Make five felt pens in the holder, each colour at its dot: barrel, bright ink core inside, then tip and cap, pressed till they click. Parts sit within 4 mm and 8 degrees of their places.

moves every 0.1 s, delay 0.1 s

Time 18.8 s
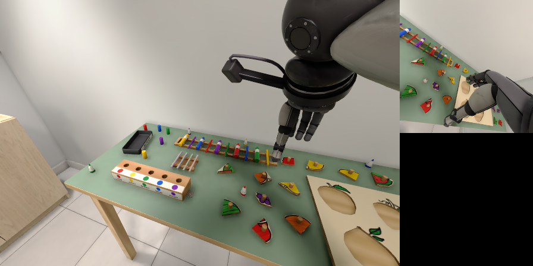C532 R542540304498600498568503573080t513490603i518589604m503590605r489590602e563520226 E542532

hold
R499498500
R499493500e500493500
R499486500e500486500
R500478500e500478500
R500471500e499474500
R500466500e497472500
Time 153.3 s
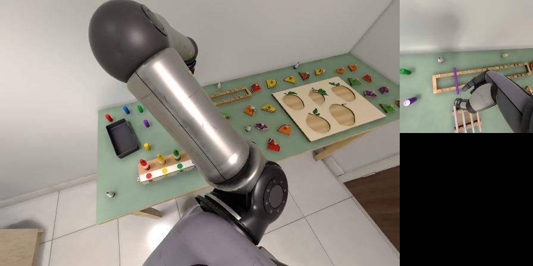C558 R478612365456584469550552569011t513523605i513556605m506537562r492534555e475531294 E452558

R486516526512532468500e469548497
R487521524512531469500e477550506
R488527521511530470500e485554515
R490529516510525475500e492550518
R494529511507517483500e497542518
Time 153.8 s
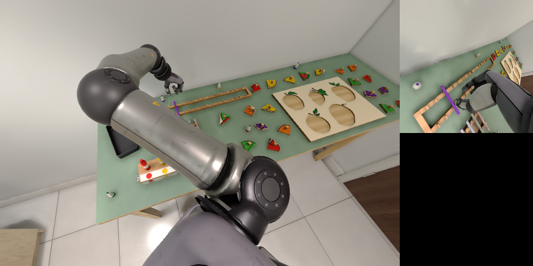C558 R474621375489599494589513543011t513523605i513556605m506537562r492534555e466552297 E452558

R497523505505510491500e499528512
Re500514506
R500505500
hold
hold
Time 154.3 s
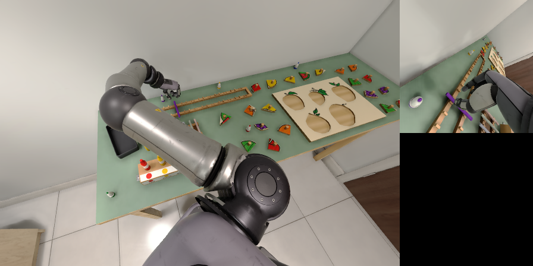C558 R473628378500600500595500532011t513523605i513556605m506537562r492534555e466559300 E452558

hold
hold
hold
R501498499
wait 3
R499506502
R498514505t500502500i500499500
R498521505t500504499i500496499m500499499r500500499
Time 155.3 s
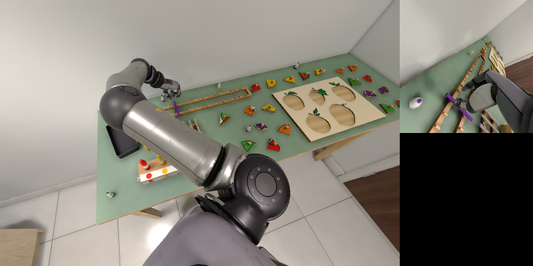C558 R473629379500600500595500532011t513523605i513556605m506537562r492534555e466560301 E452558

R499523504500499500500t500501500i500499500m500500501r500500501
R499521501t500503499i500497499m500500499r500500499
R500517499m500500498
R500511498r500500498
Rt500501500m500500498r500500498
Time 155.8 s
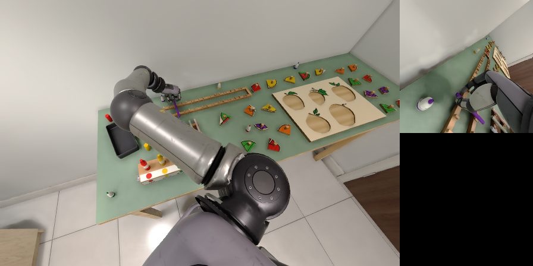C558 R473637380500600500595500533005t513526604i513552604m506537560r492534554e467565303 E452558

hold
Rt500500501i500500501m499500503r500500502
R500499499t500502501i500499501
Rt500503501i500498501
Rt500504500i501496500m500500501
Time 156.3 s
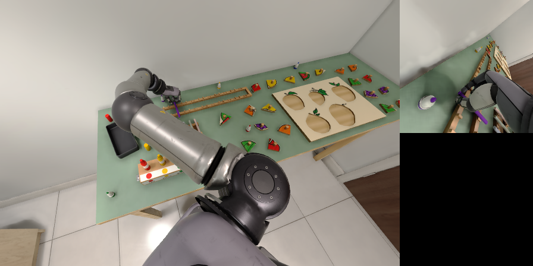C558 R472638380500600500594500533003t513528605i513551605m505537562r492534555e467565303 E452558

Rt500505500i501495500
Rt500506500i501495500
Rt500502499i500498499
Rt500503498i500496498m500500498r500500499
Rr500500498
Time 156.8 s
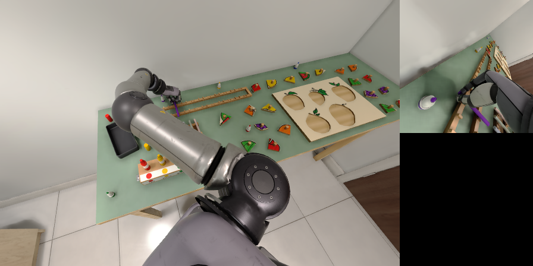C558 R472638380500600500594500533000t513530605i514548606m505537563r492534555e467565303 E452558

Rt500504499i500497499m500500497
Rr500500498
hold
hold
R500488499
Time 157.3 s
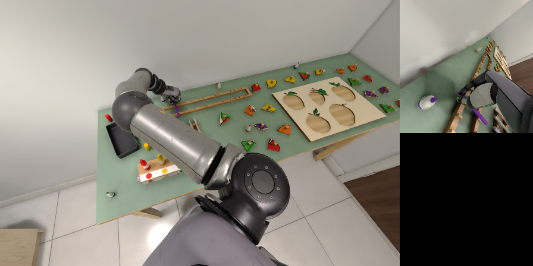C558 R472638380500600500594500533000t513530605i513548605m505537560r492534553e467565303 E452558

R500475499
R501458498501499501500
R503447495501497503500
R506438491501493508500
R509433487500488513500e512429476
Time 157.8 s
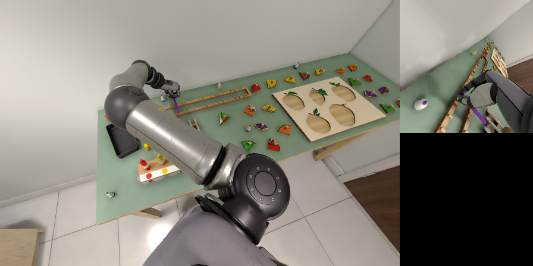C558 R473626379498600501594502534000t513530605i513548605m505537559r492534552e466554299 E452558

R513431481500483518500e524416472
R517433475501479523500e539410469
R522439467501475527500e557409467
R526445462502471531500
R528454457501469533500
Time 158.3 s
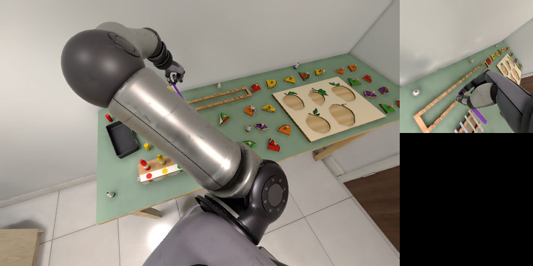C558 R478600371470595498578526557000t513531605i513548605m505537559r492534552e483519287 E452558

R528462456501468534500e620438483
R525473457501470532500e593462484
R521480461501472529500e553482484
R519485465501474527500e519494488
R519486464502472529500e511498497
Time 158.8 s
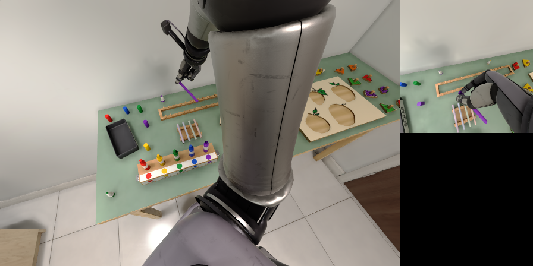C558 R487586354436574479531551581000t513531605i513548605m505537559r492534552e514503280 E452558

R522487462503470532500e517500509
R526489459504468535500e527502521
R527492457504467536500e533506531
R525496456503467536500e533513541
R524500456502466536500e527519548
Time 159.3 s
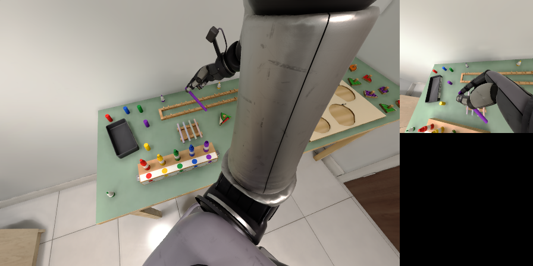C558 R496581337424542450472548583000t512531605i513548605m505537559r492534552e524504287 E452558

R523503457502466536500e520526554
R522506459502466536500e513533557
R520511462501467535500e517537554
R517514467501470532500e524538547
R512518475501476526500e527535537
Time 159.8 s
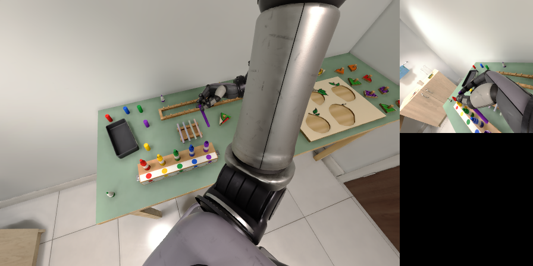C558 R506582319442509419421518558000t512531605i513548605m505537559r492534552e532516308 E452558

R508518483501483518500
R504513490501490510500
R501507495
hold
R499500499500500500500
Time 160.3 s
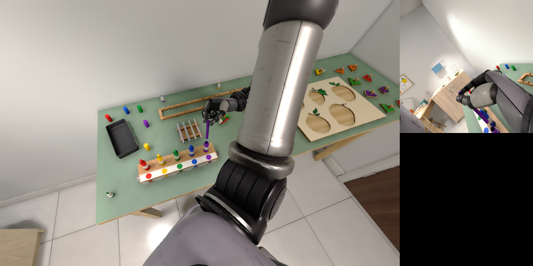C558 R509588313458500409409499542000t512531605i513548605m505537559r492534552e538524315 E452558

hold
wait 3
R498500500
hold
hold
R499500499
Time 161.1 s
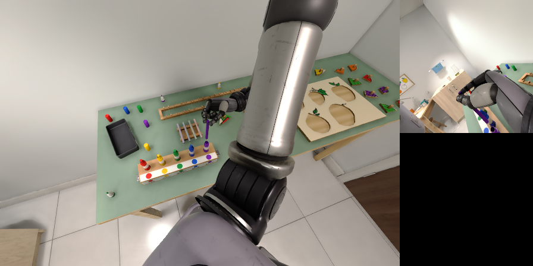C558 R509588313458500409409500542000t512531605i513548605m505537559r492534552e538524315 E452558

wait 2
R500506499499500500500
R501511500498500499500
R501514500
R500512500498500499500
R499509499499500500500
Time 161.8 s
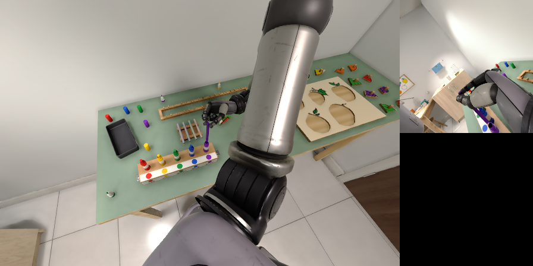C558 R509592314458498409409501542000t512531605i513548605m505537559r492534552e539527317 E452558

R499508499
R499508499
R500508499
hold
hold
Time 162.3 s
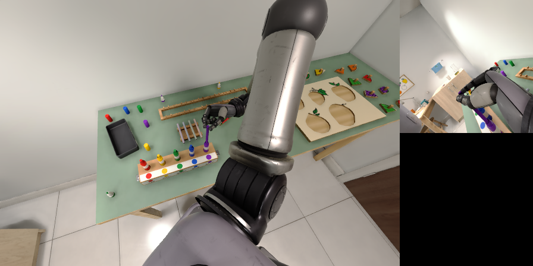C558 R509595313458498409409501542000t512531605i513548605m505537559r492534552e541530319 E452558

hold
hold
R499505500
R499511500
R499519500
R499524499
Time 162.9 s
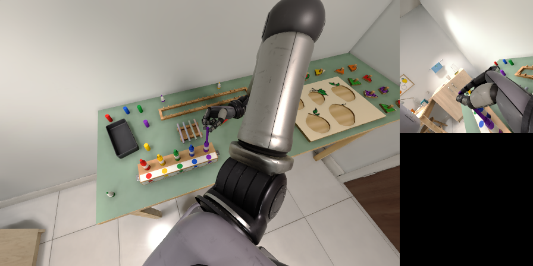C558 R509598314458498409409501542000t512531605i513548605m505537559r492534552e542532321 E452558

R499527499
R499529499
R500529499
R500528499e508526510
R500524499
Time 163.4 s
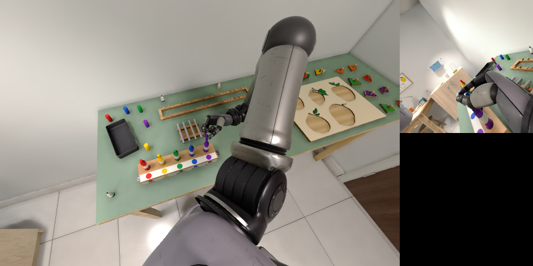C558 R509610313458497409409501542000t512531605i513548605m505537559r492534552e546542325 E452558

R499520499
R499517499
R500514499
R500509499
hold
